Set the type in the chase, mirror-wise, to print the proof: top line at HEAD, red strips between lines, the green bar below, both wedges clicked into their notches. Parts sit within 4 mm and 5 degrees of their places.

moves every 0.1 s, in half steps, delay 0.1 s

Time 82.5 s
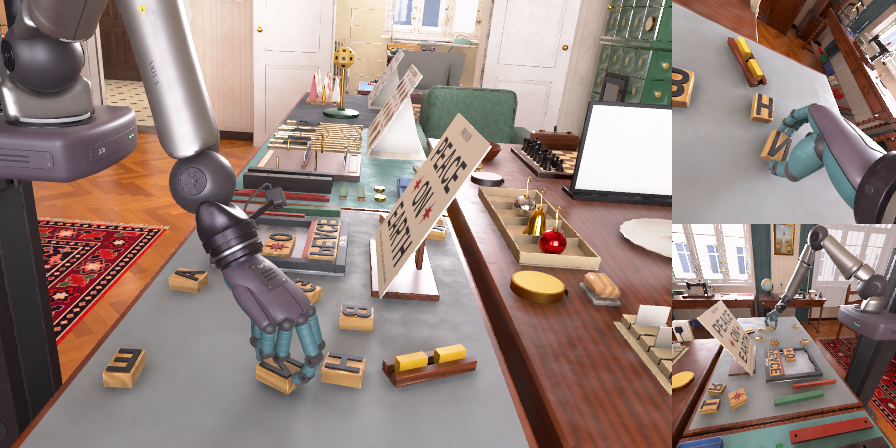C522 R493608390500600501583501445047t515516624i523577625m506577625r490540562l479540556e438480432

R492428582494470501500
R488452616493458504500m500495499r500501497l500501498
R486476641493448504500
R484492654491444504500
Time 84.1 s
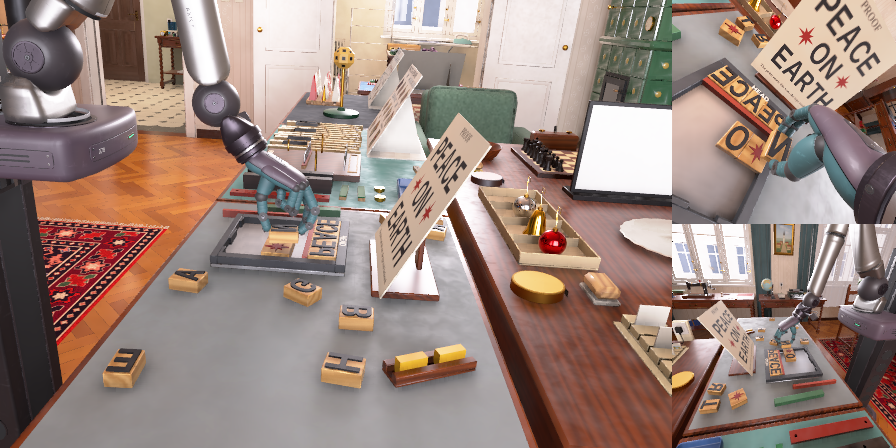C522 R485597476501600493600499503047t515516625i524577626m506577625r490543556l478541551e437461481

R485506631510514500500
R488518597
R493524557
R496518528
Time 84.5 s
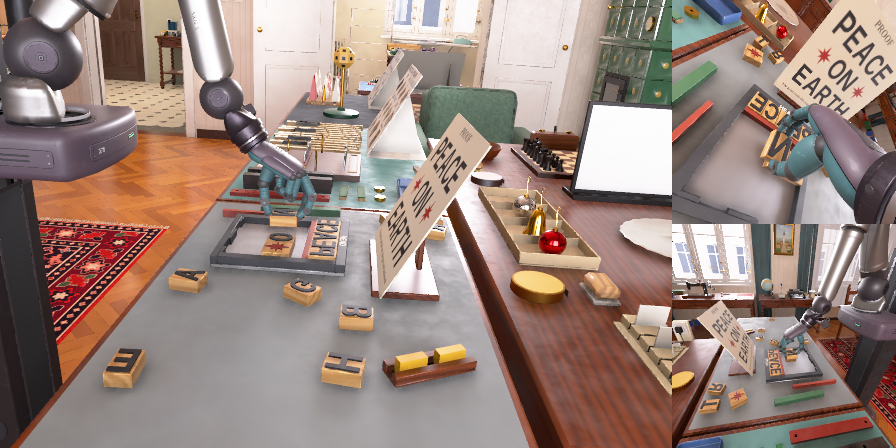C522 R483599496500600498600499496047t515516625i524577626m506577625r490543556l478541551e434462499

R498508509502502500500
hold
hold
hold
hold
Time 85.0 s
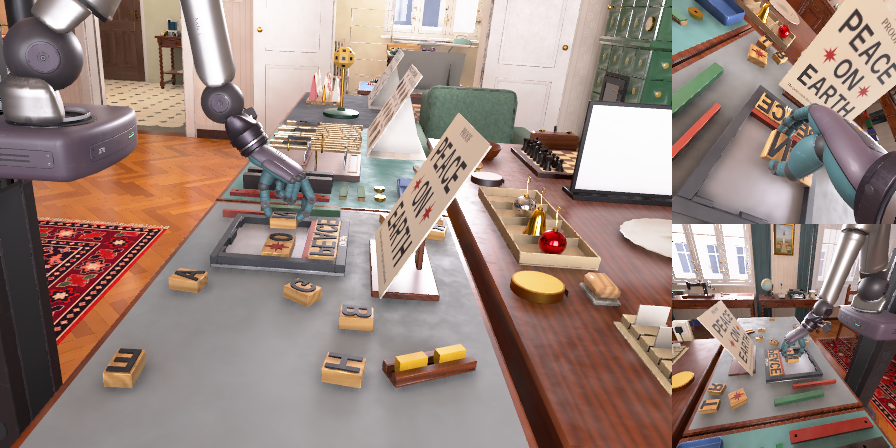C522 R483601498500600499600499495047t515516625i524577626m506577625r490543556l478541551e435464503

hold
R499498496
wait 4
R498504499502500501500
R500510498
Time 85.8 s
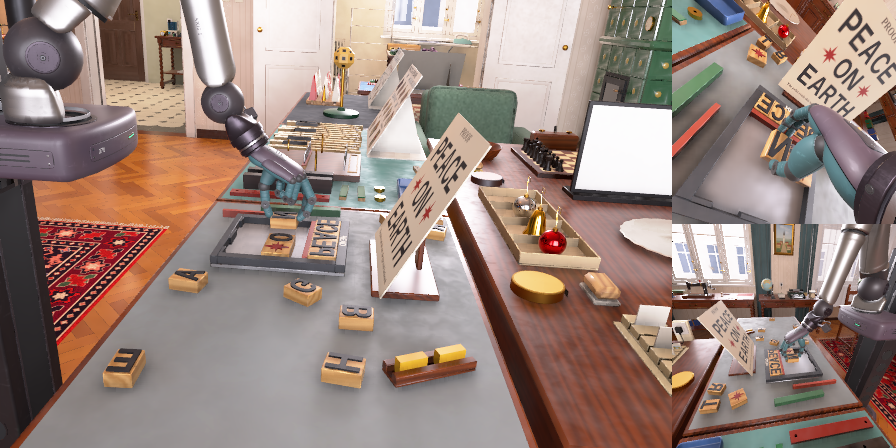C522 R483601498500600499600499495047t515516625i524577626m506577625r490543556l478541551e436464502

R500522498
R500530498502498501500
R497534497
R497530497
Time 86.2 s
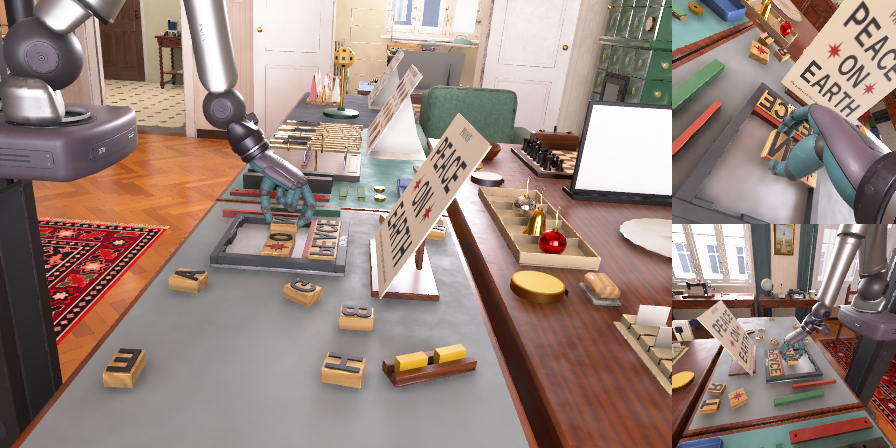C522 R483604498499600500600501496047t515516625i524577626m506577625r490543556l478541551e439466502

R497522497
R499512494t500509499i499496499m500496499
R499508494t500503500i500499500m500499500
Rt500499500i500501500m500501500
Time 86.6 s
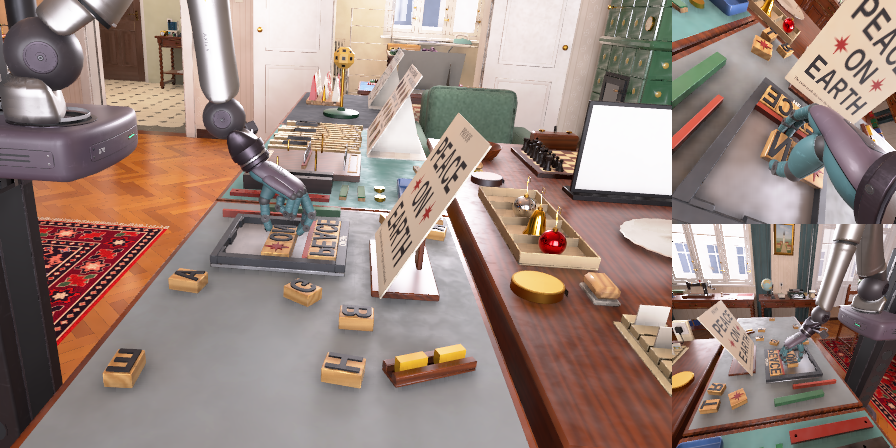C522 R483608498499600500600501496047t515515625i524577625m506577625r490543556l478541551e443469501

Rt500497500i500503500m500503500
R498500499t500495500i500505500m500505500
hold
Rt500498500r500499502l501499502
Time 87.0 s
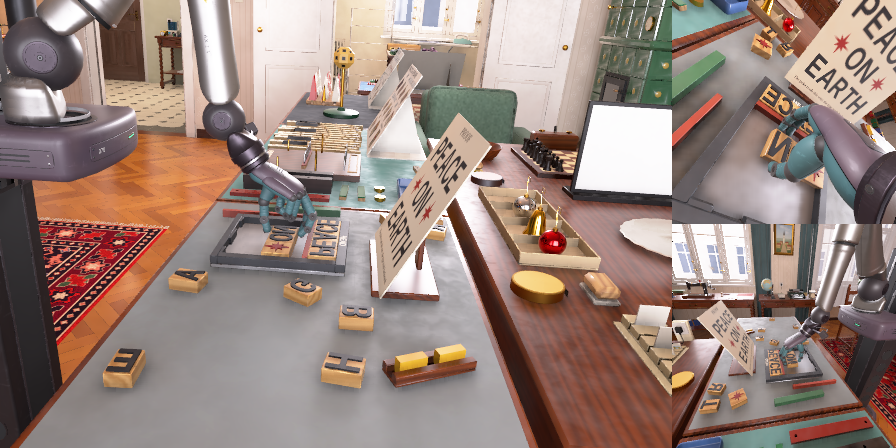C522 R483608497499600500600501496055t515511625i524581626m506581626r490543556l478541551e443470501

Rr500498506l501498505
Rr500499505
R498488499t500501500r500499503l500499506
R498468499r500500502
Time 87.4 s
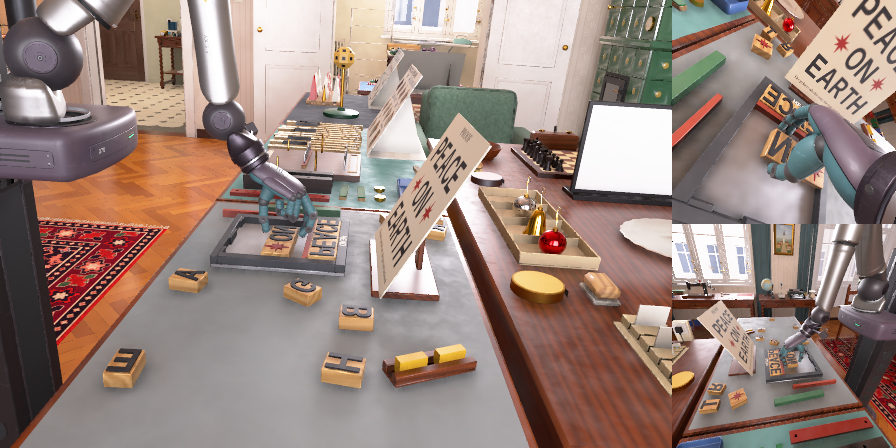C522 R483608498499600500600501496058t515510625i524583626m506583626r490541561l479539555e443470501

R512446507500510500500t500499500i500501500m500501500r500500502
R538434524498524500500r500500502
R561442541498540500500r500500502
R575462557498548500500r500500502
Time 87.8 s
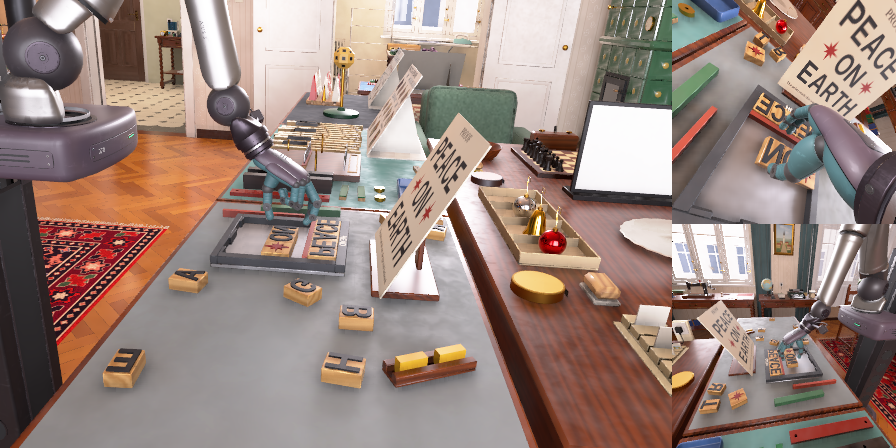C522 R486601499499600500599501489059t515510625i524583626m506583626r490541563l478539559e437465503

R580482561500552500500
R586492568500552498500r500499502l500500501
R593492573501554496500e403680728
R601488579499556496500e415708692
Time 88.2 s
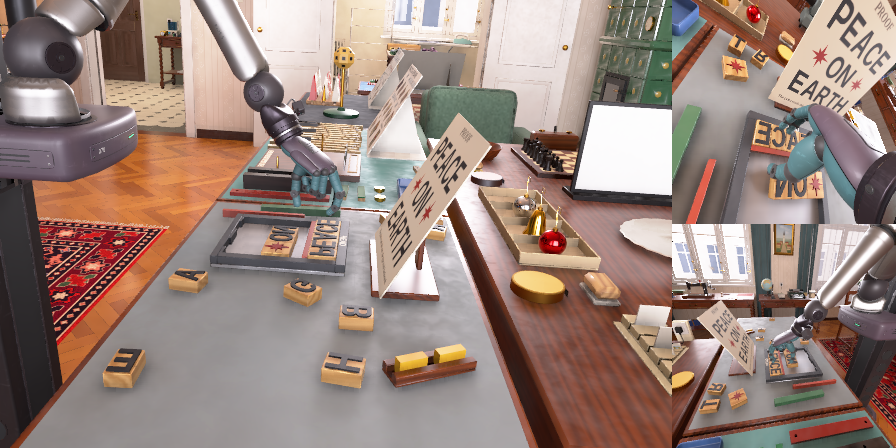C522 R499599507497600500592502461059t515510625i524584626m506584625r490540566l478539560e425473531

R610486583499562496500
R615490580498568499500
R621494577498574499500
R621500570498576499500
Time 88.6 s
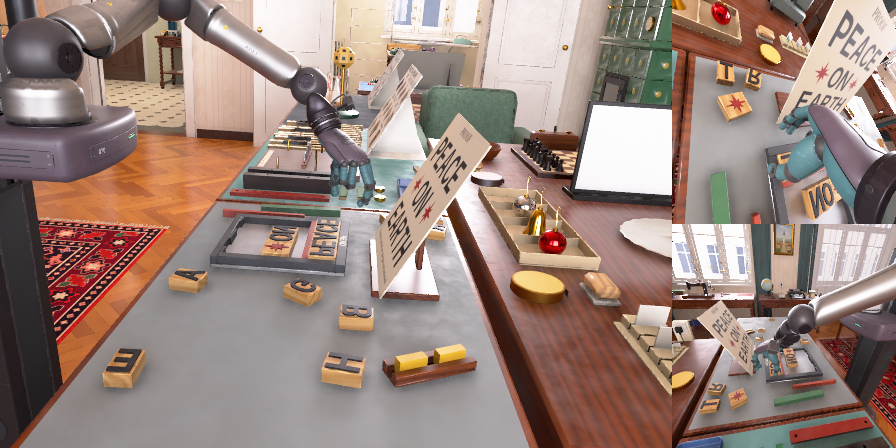C522 R517597521499600500574501433059t515510625i524584626m506584626r490540566l478539560e416505557

R617506553498572499500
R611512538500566498500
R583524522501550498500
R552538511501532498500
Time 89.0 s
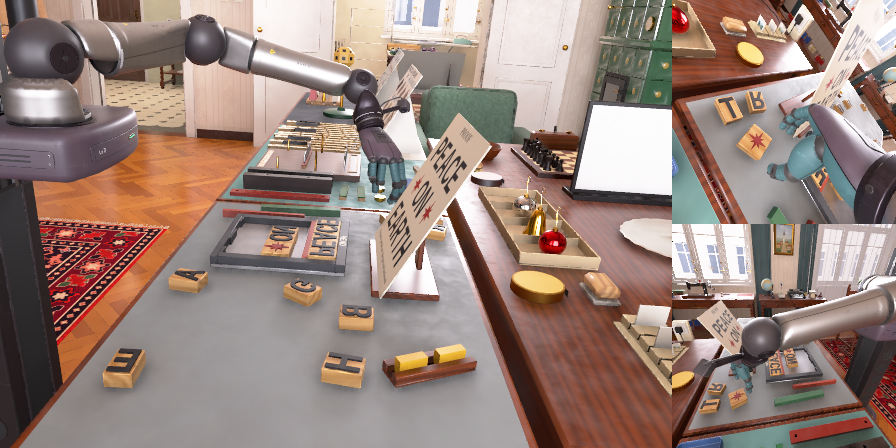C522 R536598529499600499543500410059t515510625i524584626m506584626r490540566l478539560e432526553

R519536504
R504524501
hold
hold
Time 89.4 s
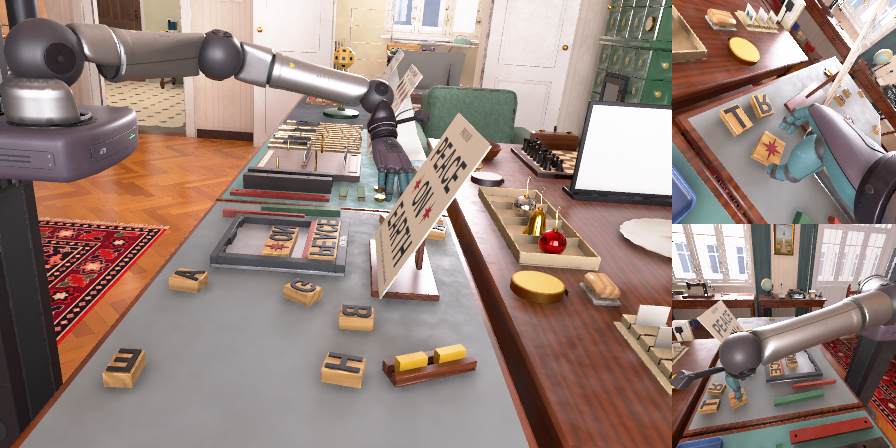C522 R540603530500600500534500406059t515510625i524584626m506584626r490540566l478539560e441533546

hold
hold
R500512500
R500526500
R500536500
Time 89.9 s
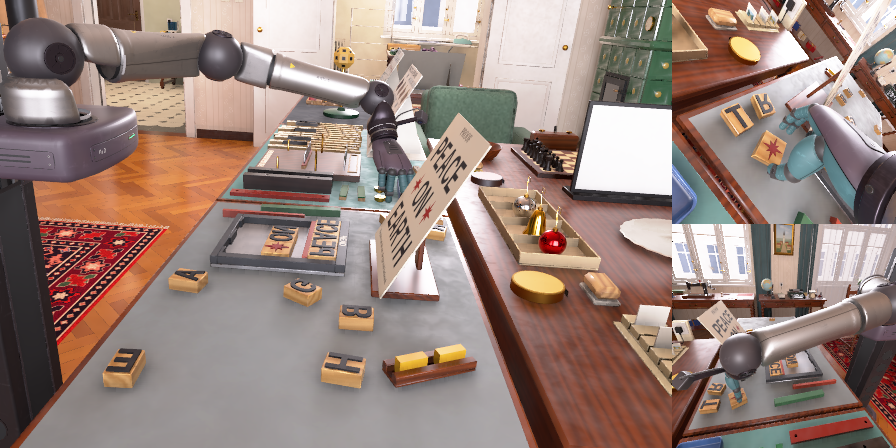C522 R540604530500600500534500406059t515510625i524584626m506584626r490540566l478539560e442533546

R500536498t500504500i500495500m500495500
R498526499
R498516499t500504500i500495500m500495500e503518495
Rt500504500i500495500m500495500e501514498
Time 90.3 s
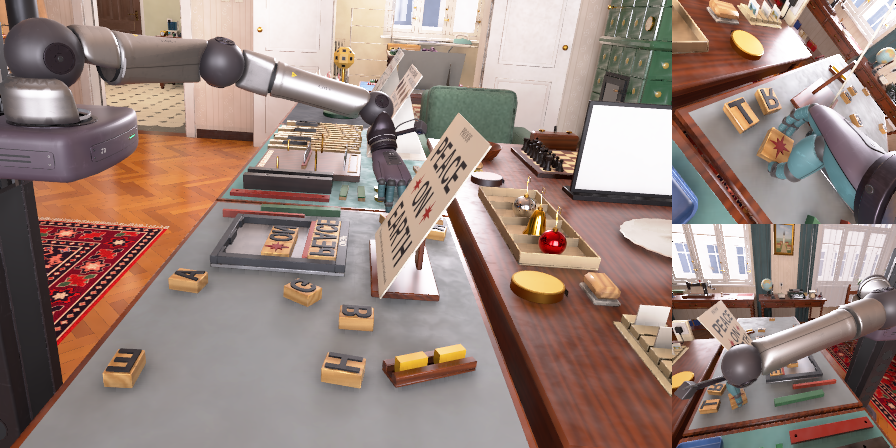C522 R541610531500600500534500406052t515513625i524579626m506579626r490540566l478539560e443537545

Rt500504500
Rt500501500i500499500m500499500
Rt500506499i499498499m500498499r500500499l501500499
Rt501510499i499496499m500496499r500500497l501500497
Rt501512498i499494499m500495498
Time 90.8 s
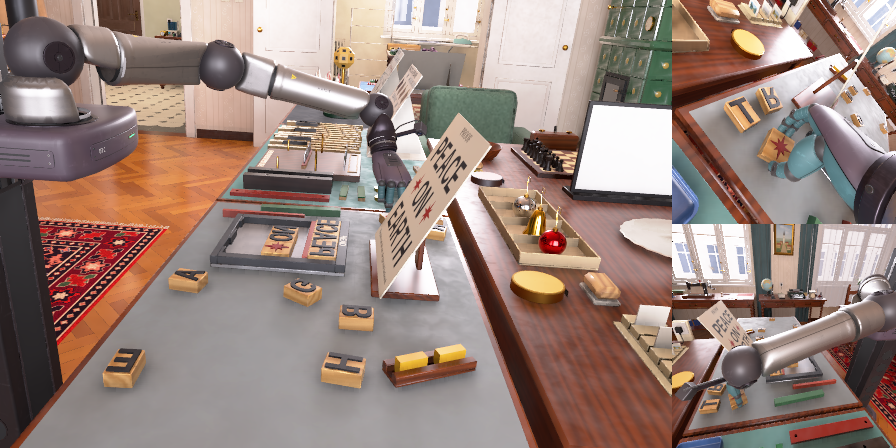C522 R541610531500600500534500406049t515514625i524577626m506577626r490540566l479539560e443538545

R497486497t501512498i500493499m500493498r500500497l501500497
R497460497r500500497l501500497
R486432495501492498500
R467410489503476495500t500512499m500494499r500500497l500500498
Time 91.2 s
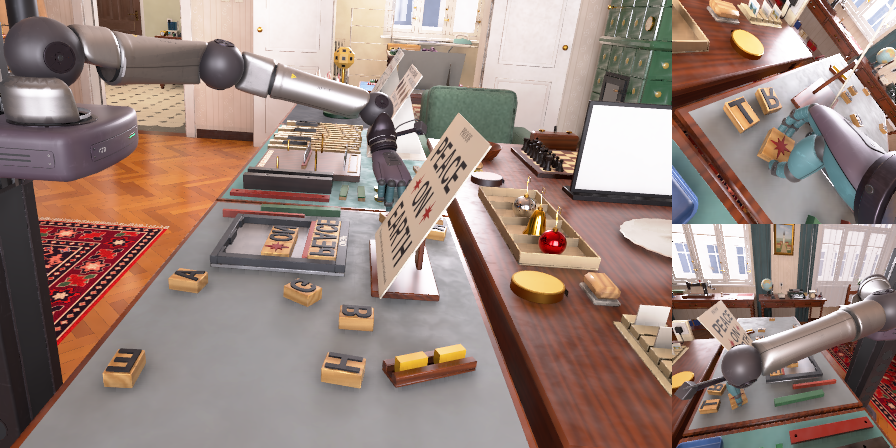C522 R541609530500600500534500406047t515515624i524577625m506577625r491540562l479539556e442537545

R441406483503460493500
R416420472504446493500r499500497l500500498e377400570
R398440466504436491500e371384555
R388458458504428493500e385360527
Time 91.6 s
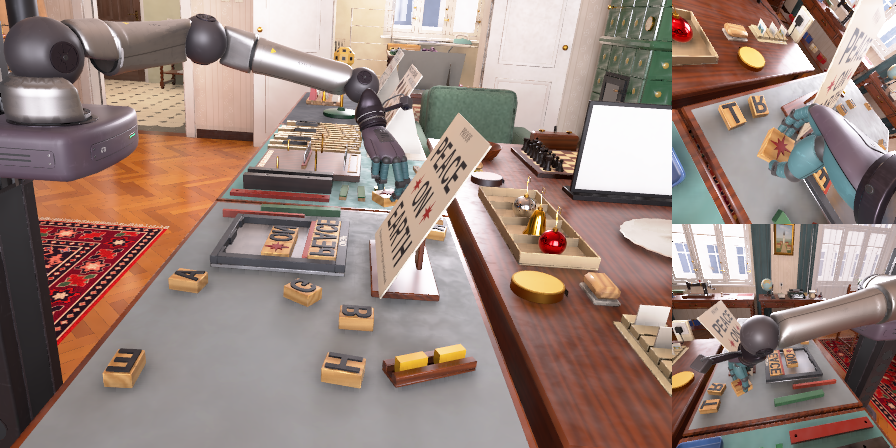C522 R534596529503600502550501413047t515515624i524576625m507576625r491540559l479539554e430524554

R380472452504426493500r500501499l500501499
R377482449503426495500
R379496448500432498500e487296398
R384508451496438501500t501512499r500502499l500501499
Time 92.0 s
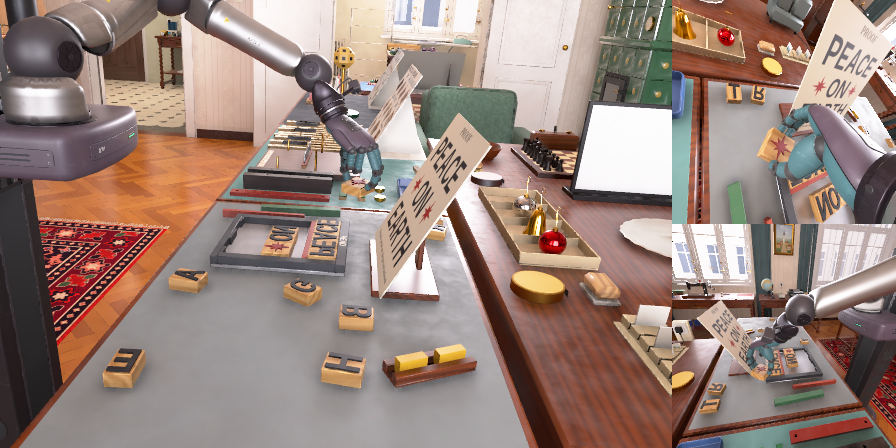C522 R517590523504600508579501439047t515515624i524576625m507576625r490540557l479540552e415498555

R390516452492442502500
R388524450488442503500e575358294
R381530450486438501500e577400301
R394538461490446500500r499501499l500501500e567450349
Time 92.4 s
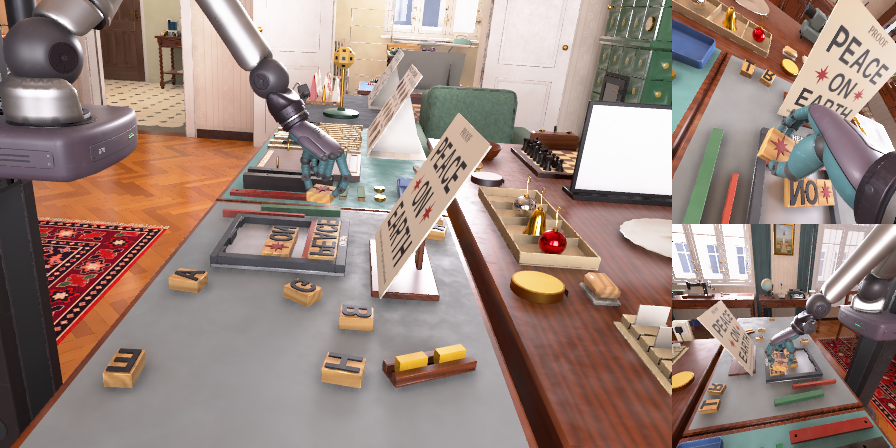C522 R499593515501600506595501468047t515515625i524576625m507576625r490542556l478541551e422469529

R420544475494458499500
R452538489498474500500
hold
hold
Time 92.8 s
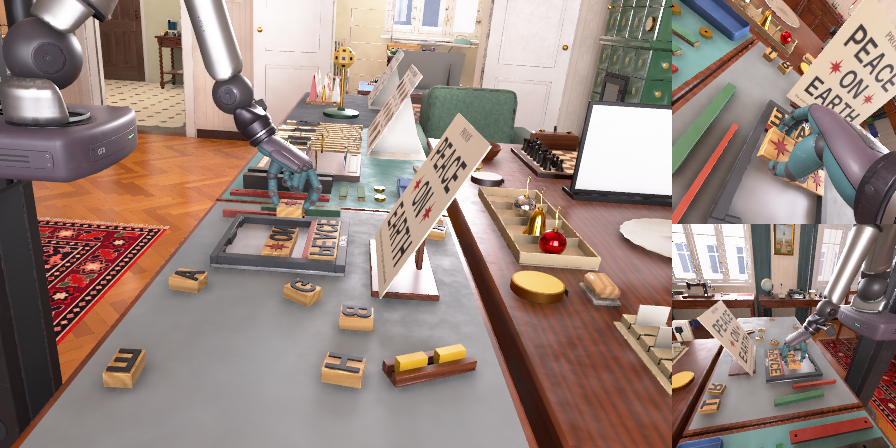C522 R485599509500600500600500493047t515515625i524576625m507576625r490543556l478542551e431464510

hold
hold
hold
R499504496510500500500
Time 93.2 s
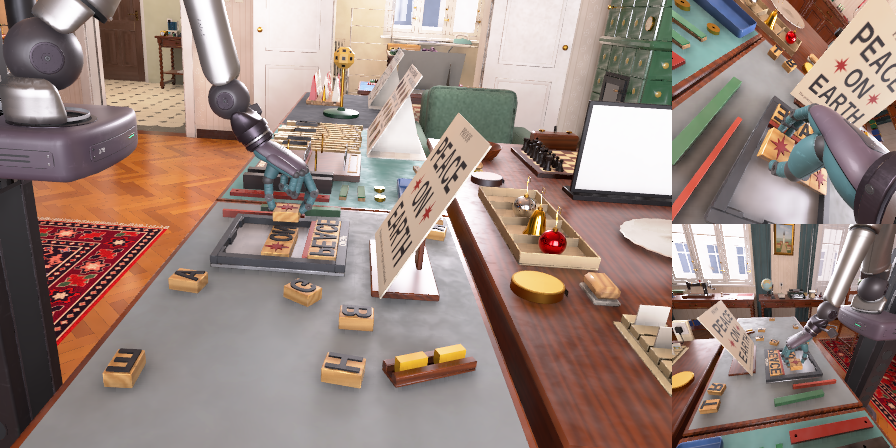C522 R483601509500600500600500495047t515515625i524576625m507576625r489543556l478542551e433464508

R501508494516502500500
R501518494516502500500
R499524496
R498522499506500501500
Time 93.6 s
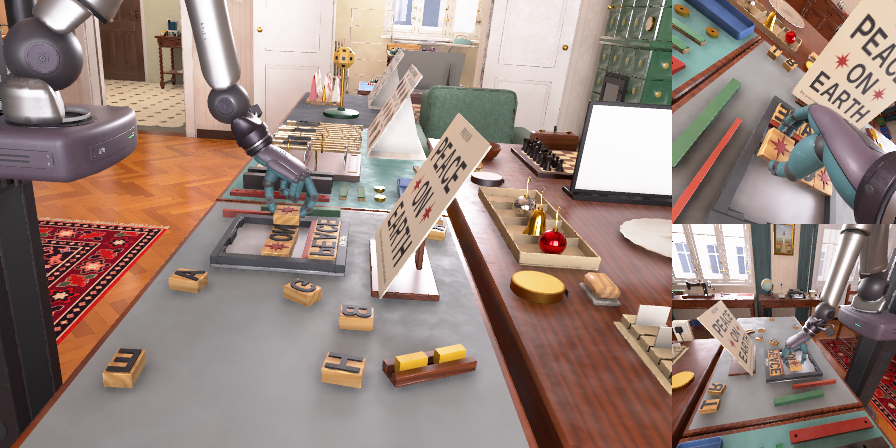C522 R484602509500600506600501495047t515515625i524576625m507576625r489543556l478542551e437465502

R498514499
R499508496500500500500t502513498m499494499
R499510496496500499500
R498512500490500500500
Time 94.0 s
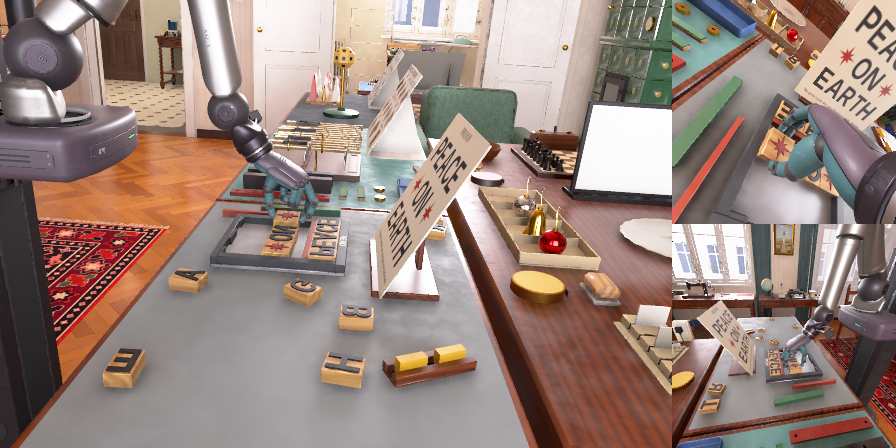C522 R484605509499600508600501495047t516515625i524576625m506576625r489543556l478542551e440467501

R499514504484500500500
R497512505486500501500
R499510502490500500500t500509499i499495500m500496499
R498506500t500503500i500498500m500499500
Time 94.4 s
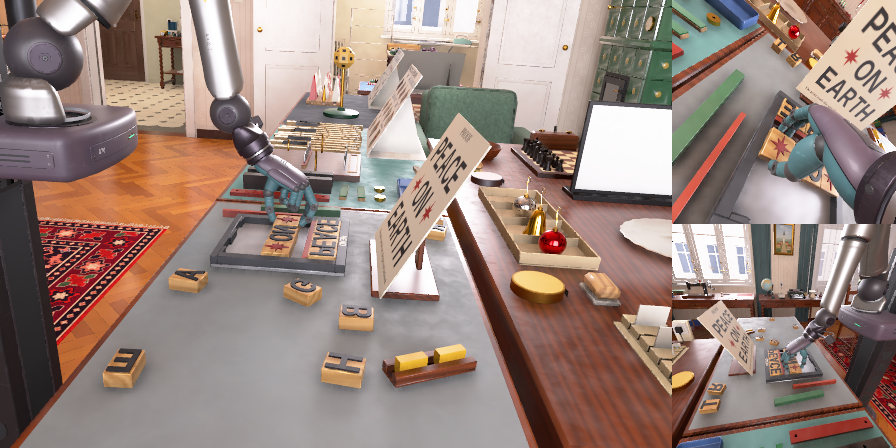C522 R484608509499600501600501495047t516515624i524576625m506576625r489543556l478542551e440469508

R498504499t500499500i500501500m500501500
R498502499t500497500i500503500m500503500
Rt500496500i500505500m500505500
hold
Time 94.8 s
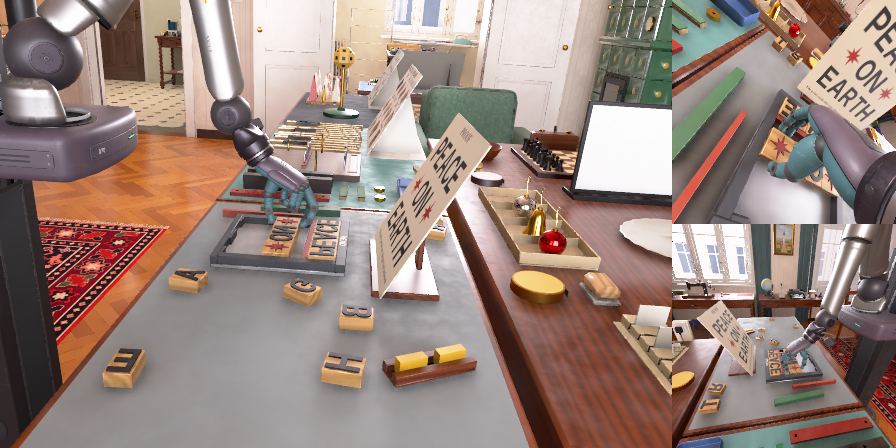C522 R484608509499600500600501495052t516512625i524579625m506579625r489543556l478542551e440470510

Rt500499500m500503500r500499502l500499501
Rr500498506l501498505
Rt499501500r500500505l500499503
R498486499r500499503l501499505
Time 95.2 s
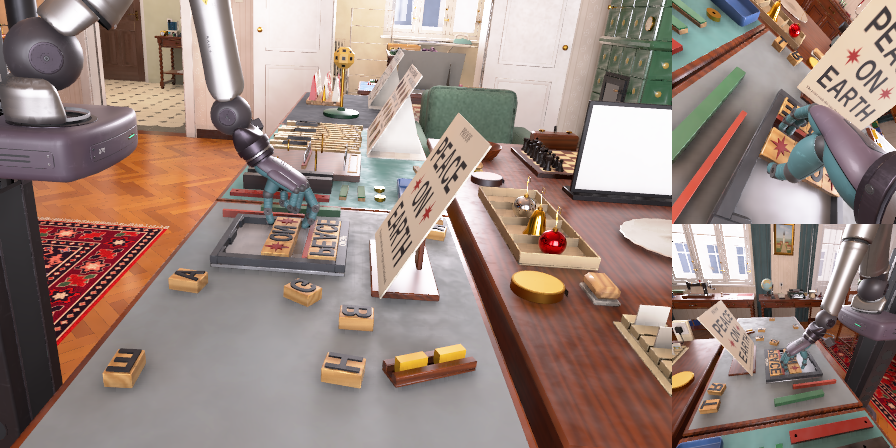C522 R484609509499600500600501495057t516511625i524582625m506582625r490541560l478540554e440470510

R498464499r500500502l501499504
R495442503500486500500t500512500i500488500m500488500r500499505l501499504
R487432513500464500500
R477442526500438500500t500511500i500488500m500488500
